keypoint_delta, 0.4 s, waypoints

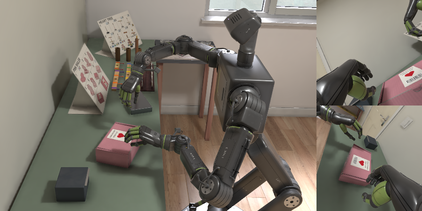R -94 810 1461, 1 100 0, -55 0 -84, 30, tips 15 25 124, 21 70 126, 4 70 125, -12 70 122, -27 72 109. L -82 837 1186, -80 57 16, 57 82 -10, 23, tips 15 -28 125, 21 -66 125, 4 -66 126, -12 -65 121, -28 -68 109. Base. Camera 1755, 2 49 87, 100 -4 0

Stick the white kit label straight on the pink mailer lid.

R503537387488501502509501501t500499500i500500499m500499500r500500500l500500500 L500500499t500500500i500501500m500500500r500500500l500500500
